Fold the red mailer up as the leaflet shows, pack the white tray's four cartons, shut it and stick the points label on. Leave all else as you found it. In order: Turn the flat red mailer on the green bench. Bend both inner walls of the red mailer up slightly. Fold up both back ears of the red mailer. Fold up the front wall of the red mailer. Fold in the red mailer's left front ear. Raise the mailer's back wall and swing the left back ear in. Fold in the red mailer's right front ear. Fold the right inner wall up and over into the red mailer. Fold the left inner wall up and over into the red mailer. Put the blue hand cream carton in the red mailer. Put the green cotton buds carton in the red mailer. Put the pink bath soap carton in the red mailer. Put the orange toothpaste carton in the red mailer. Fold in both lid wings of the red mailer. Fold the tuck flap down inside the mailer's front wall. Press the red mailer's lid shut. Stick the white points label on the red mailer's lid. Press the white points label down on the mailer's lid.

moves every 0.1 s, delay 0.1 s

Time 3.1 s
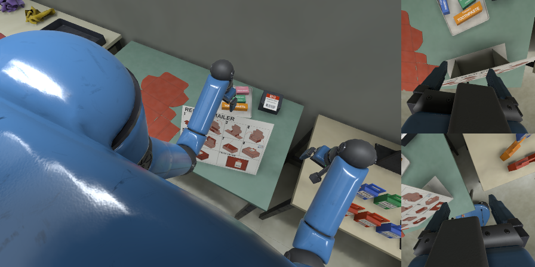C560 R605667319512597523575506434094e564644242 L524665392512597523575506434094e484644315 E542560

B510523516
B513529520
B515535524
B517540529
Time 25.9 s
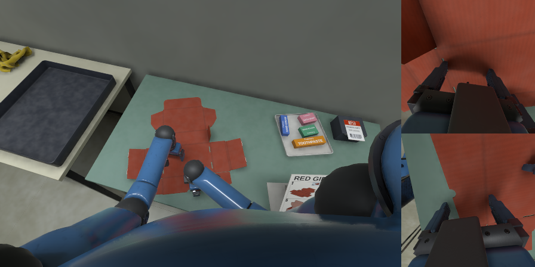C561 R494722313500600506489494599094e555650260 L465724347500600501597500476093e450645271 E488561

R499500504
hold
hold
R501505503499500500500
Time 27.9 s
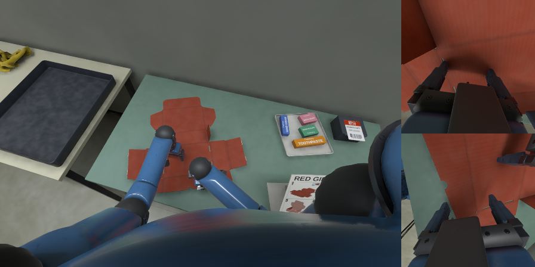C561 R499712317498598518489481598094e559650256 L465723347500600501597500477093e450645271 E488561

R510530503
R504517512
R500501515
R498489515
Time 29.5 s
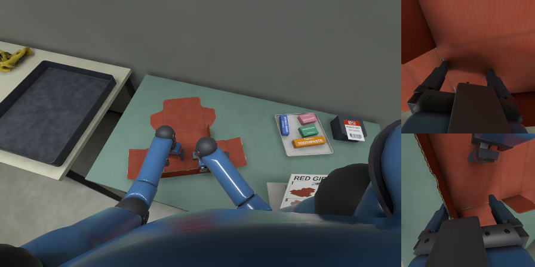C561 R501711337493599516489484598094e551651263 L465724348500600501597500477093e450645272 E488561

R499533500477499498500
R500525500484499499500
R501516500494500499500 L499517494
R501512499 L499512494
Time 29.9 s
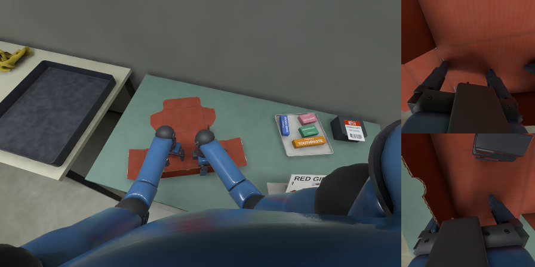C561 R501722336495599491488509599094e544650274 L465724347500600501597500477093e451645271 E488561

R502514498 L499505493499501500460
R503517497 L498498492498500500460
R504520495 L495488492499499499460
R504520495 L488473488500496496460
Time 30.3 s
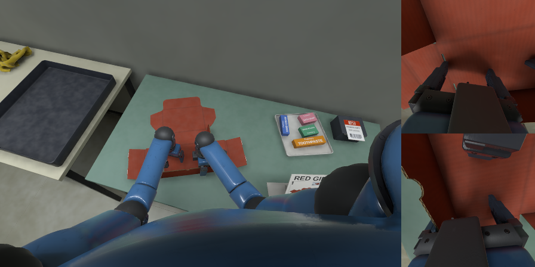C561 R501723336495600495488504599093e545650273 L465722345500600500597500477084e450646270 E488561

L481464479499493494460
L477459474499491493460
L476460472499490493460
L476472464498489492461
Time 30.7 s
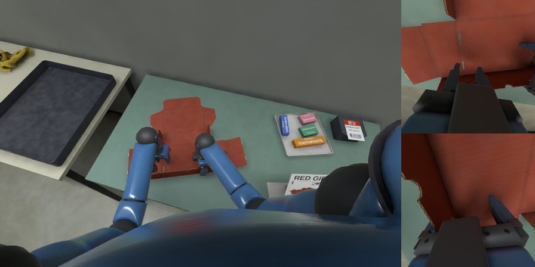C561 R501723337495600498488502599094e545650272 L456705335510600501599491488032e446649257 E488561

L477485456498488491500
L478495451498487491500
L481504453498488491500
L488524472499493494500
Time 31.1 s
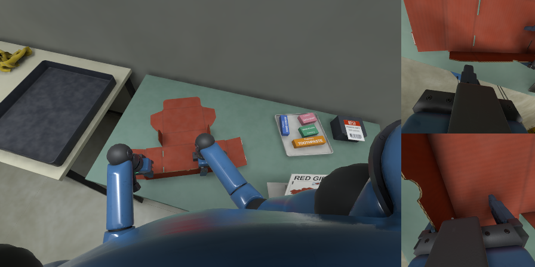C561 R501723337495600498488502599094e546650272 L447699314523597503597477506000e446650238 E488561

L495541496499497498500
L491534522
L487517542499500501500
L497506550
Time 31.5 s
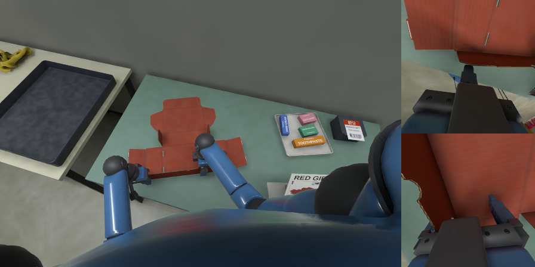C560 R501723337495600498488502599094e545650272 L442712315526596504596473511000e447650234 E488561

L514502548
L531500539
L543500527
L547501507
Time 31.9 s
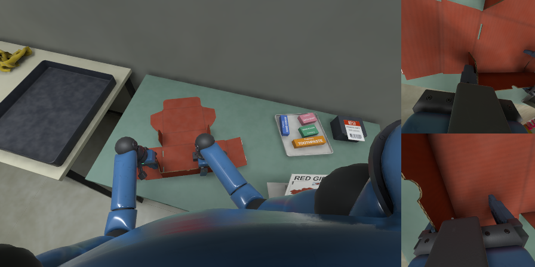C561 R501723337495600498488502599093e546650272 L451712332525597503596474511000e444650251 E488561

L545501490
L532501484
L517500487500501499540
L504494499501507500540
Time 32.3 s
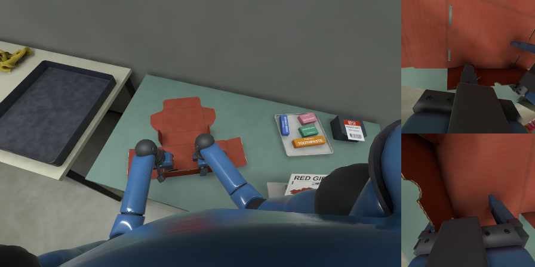C561 R501723337495600498488501599094e545650272 L467712328525597503596475510000e445650248 E488561

L494486511501515501540
L485474526503527503540
L479470537505537504540
L479481543505541505540
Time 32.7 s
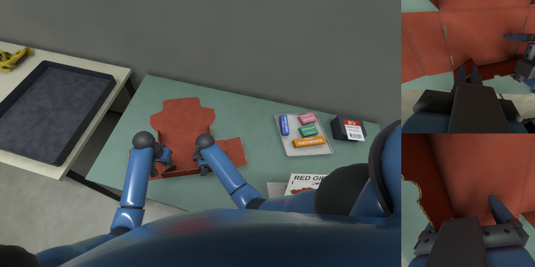C560 R501723337495600498488501599094e545650272 L463703334523597501595478480022e445650252 E488561

L481494546505543505540
L483501546506544505540
L484502546507543505528
L484503546507542506500
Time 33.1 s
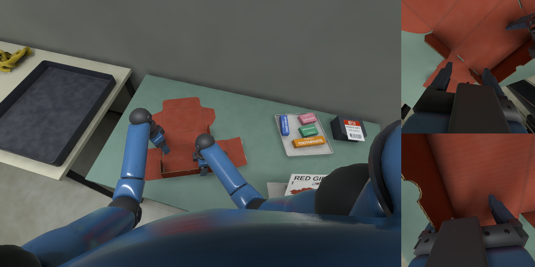C561 R501723337495600498488501599093e546650272 L455700352515599498564489424079e445645272 E488561

L484503544507541506500
L488503535505532504500
L492502523503521502500
L496502513502510501500
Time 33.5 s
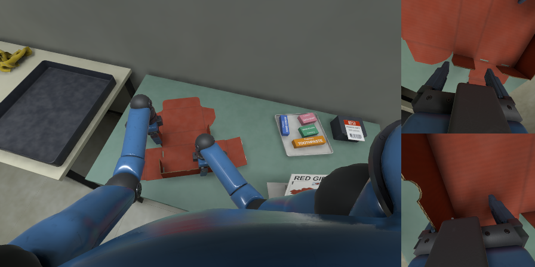C561 R501723336495600498488501599093e546650272 L449700368508600500516499401086e445638288 E488561

hold
L500502503500500501500
hold
hold
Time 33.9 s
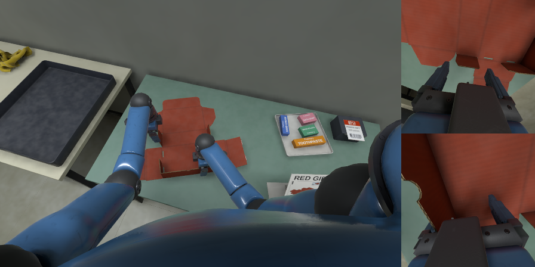C561 R501723337495600498488501599093e546650272 L448700369507600501511501401086e445637290 E488561

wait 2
L501503504
L501504506
L500504506
hold
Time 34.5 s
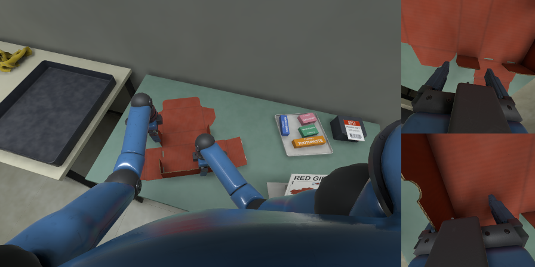C561 R501723337495600498488501599093e546650272 L448701370507600501511501401086e445637290 E488561

hold
hold
L500510503499499499500
L500519504499498499500
L500531504499498500500
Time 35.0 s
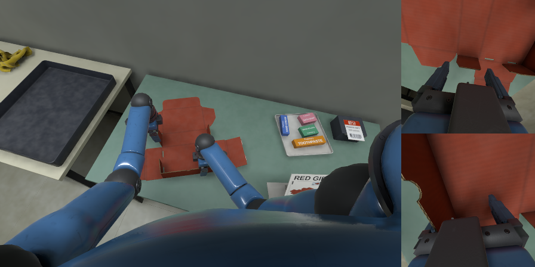C561 R501723337495600498488501599093e545650272 L448702370507600501512500401086e445636291 E488561

L500540503
L501535502
L500522503
L500508502
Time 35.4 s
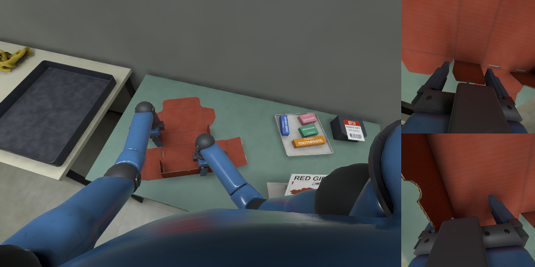C561 R501723337495600498488501599093e546650272 L448716370507600500513499401086e445634294 E488561

L500497501
L501490497
L501484494
L502483491
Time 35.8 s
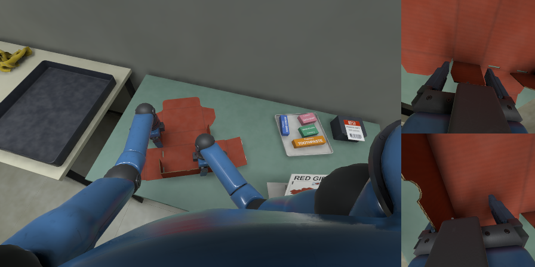C561 R501723337495600498488501599093e546650272 L448715369507600501513500401086e445635292 E488561

L502483488
L503486483
L503487480
L504490478
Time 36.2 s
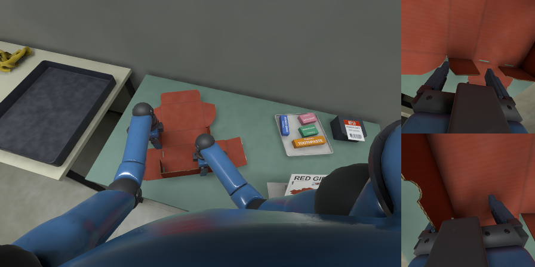C561 R501723336495600498488501599093e546650272 L449707363507600502514501401087e445640283 E488561

L504494476
L504499473
L504504471
L504509471
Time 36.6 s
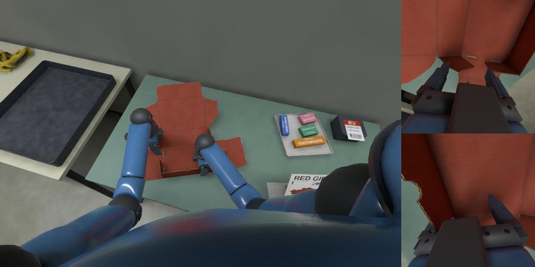C561 R501723337495600498488501599093e545650272 L451702352507600503513502401087e445645272 E488561

L504513473497500500491
L503515483
L503516495497500499482
L502516501
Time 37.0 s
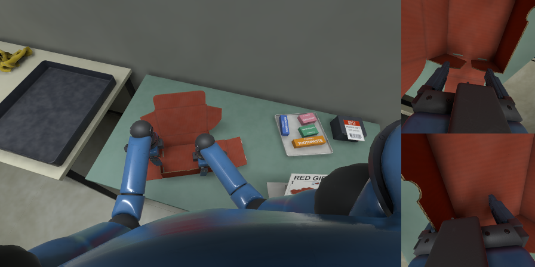C560 R501723337495600498488501599094e545650273 L452703341507600503513502401085e445649261 E488561

L501518501496500500472
L501517502
L501514503497500499493
L501514503
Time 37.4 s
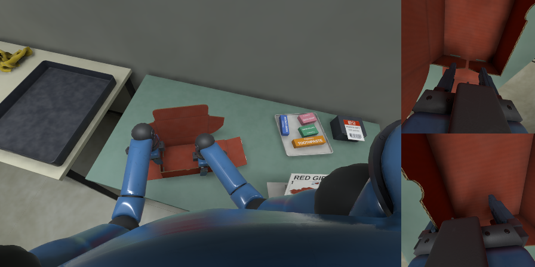C560 R501723337495600498488501599093e545650273 L453706340507600503514502401055e446649260 E488561

R503517495 L502514504
R503512496 L502514504
R503506496
R504498496491502500500 L502514504500500500500
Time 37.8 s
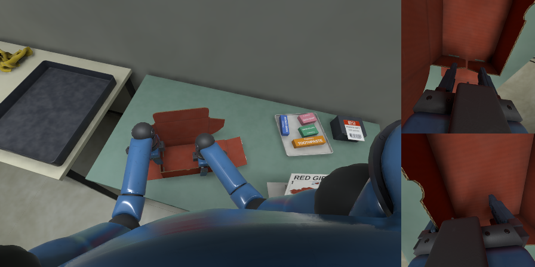C560 R501723337496600497488502599094e545650273 L453706340507600500514499401051e446649261 E488561

R506488496492506501500
R509471500495516503500 L501514504
R513459501496524504460
R517456500495528504460
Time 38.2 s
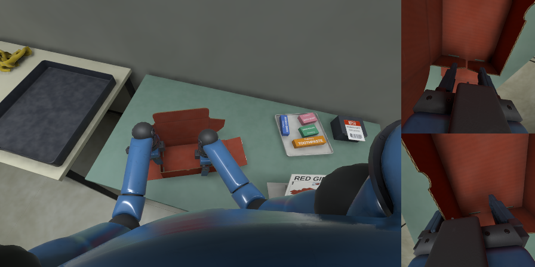C561 R504716335493599491499509600094e546650271 L453706339507600500513499401051e446648260 E488561

R520460498495530504460
R528475489496530504500
R537492478496530504460
R542499472496530504460
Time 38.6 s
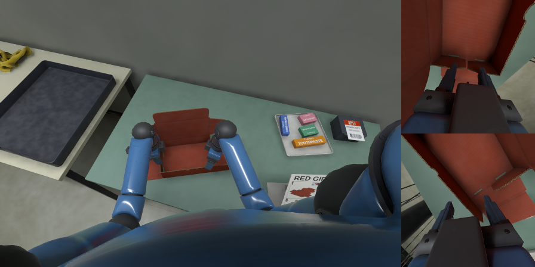C561 R514700332482598492541515590066e551651263 L453706339507600500513499401051e446648260 E488561

R539505473497528504460
R524524485498517502460
R508541500499507500460
R503535523497509499461
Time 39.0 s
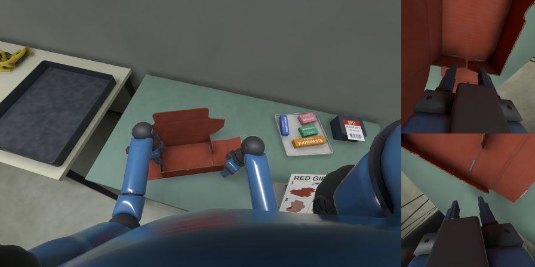C561 R529703321474596496570522568039e552649245 L453706340507600500513499401051e445648261 E488561

R503517542495516498500
R492506548494521498500
R476503544494522499500
R461501530495522499500
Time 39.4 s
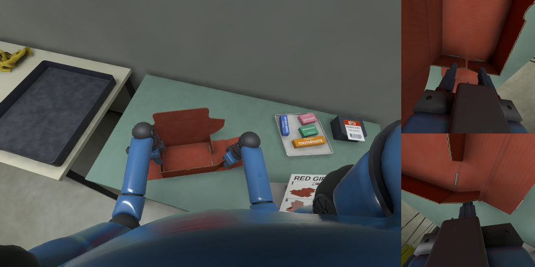C561 R528713334474597496583524549000e550650258 L453706340507600500513499401051e445648260 E488561

R452500514495521499500
R452500494495518499500
R458500479496514500500
R472501475
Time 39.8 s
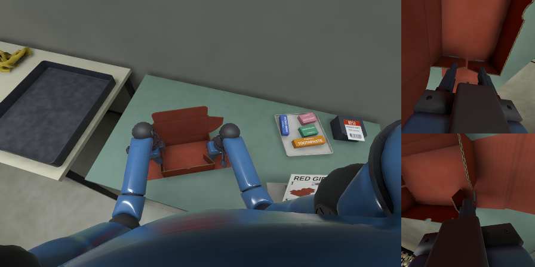C561 R510713340475597496595525520000e549650267 L453706340507600501514500401051e445648260 E488561

R486500481
R497494495499501500500
R504486509500500499500
R515476522500500497500
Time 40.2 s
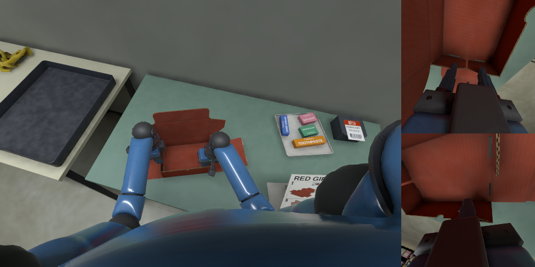C561 R502711332475597496596525513000e550651263 L453706340507600501513500401050e445648261 E488561

R526471529500500496500
R541483527500500496500
R553499521
R559506518
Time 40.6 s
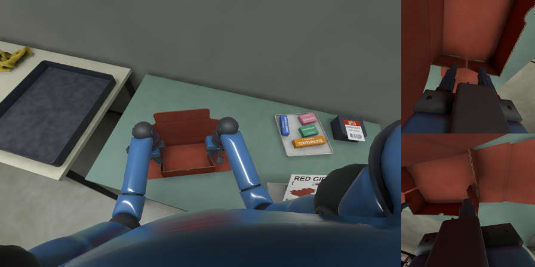C561 R514701342479598497597521513000e549650268 L453706340508600500513499401050e446648260 E488561

R560506518500500498500
R559506519
R558508518500500498500
R553515516
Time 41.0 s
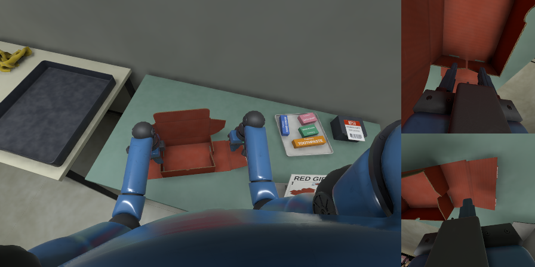C561 R540703349481598497597520513000e550650272 L453706340507600500513499401050e445648260 E488561

R545523514500500498500
R526525509
R508523504
R500515501
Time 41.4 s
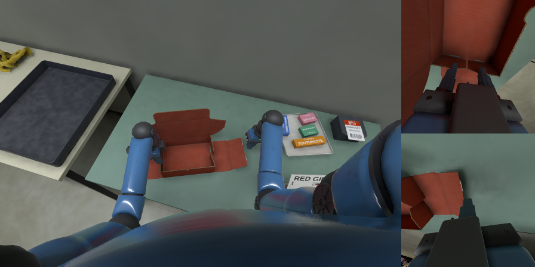C561 R558711355482598497597519513000e553649278 L453706340507600500513499401050e445648260 E488561

hold
hold
hold
hold
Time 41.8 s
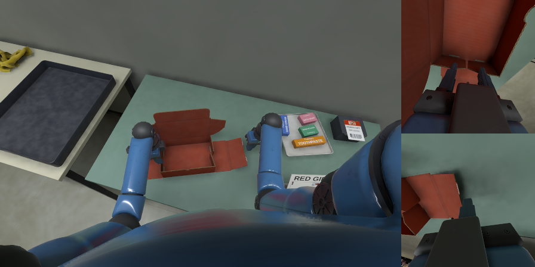C561 R558714355482598498598518513000e553649279 L453706340507600500513499401050e445648261 E488561

hold
hold
R499502501
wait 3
R500508499
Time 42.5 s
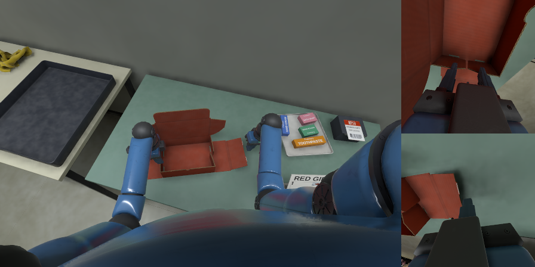C561 R558715354482598498598518513000e553649278 L453706340507600500513499401050e445648261 E488561

R500516497499501499500
R500519498
R498517501500501500500
R496510502
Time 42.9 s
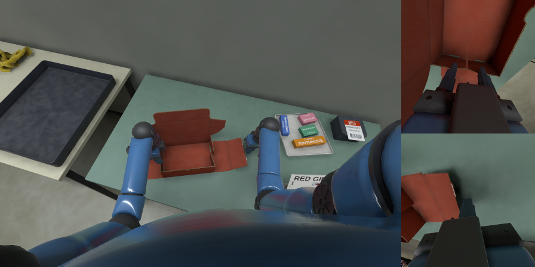C561 R559721353483599497598517512000e553649278 L453706340507600500513499401050e445648260 E488561

R493501501
R489492500500500501500
R486485500500500503500
R485480501501500505500
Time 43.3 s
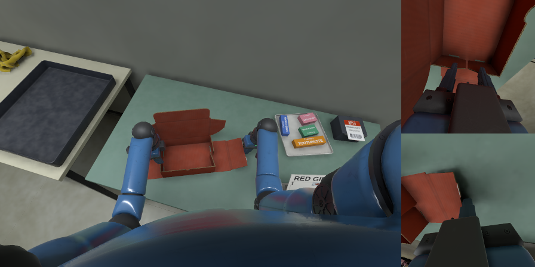C561 R555720353482598498598518512000e552649277 L453706340507600500513499401050e445648260 E488561

R484478501501500506500
R482476501502500506500
R478474502504499505510
R473472503506499503507
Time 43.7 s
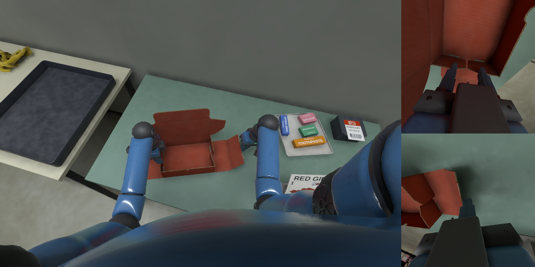C561 R548709352474597501596526512000e551650274 L453706340507600500513500401051e445648261 E488561

R469472502508500501522
R466474502510501498500
R464477503511501495529
R463482503511502493500
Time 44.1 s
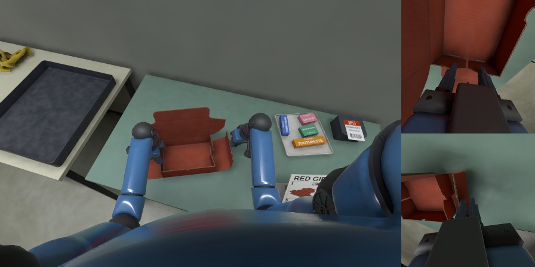C561 R535697352475596514596523515010e550650267 L453706340507600501513500401051e445648260 E488561

R462488503512503491540
R462495502512504489540
R463501501511504489540
R467511500511503493540
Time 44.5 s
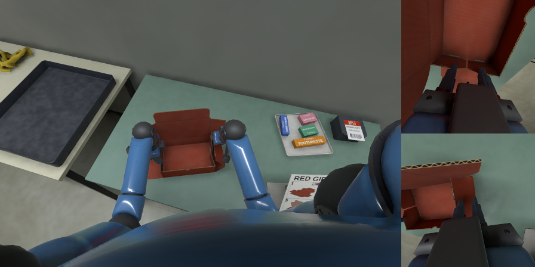C561 R519692352491594532599505513027e551650260 L453706340507600501513500401051e445648261 E488561

R474520499511501498534
R486525499511500501500
R496527498511500502500
R502528499507500501500
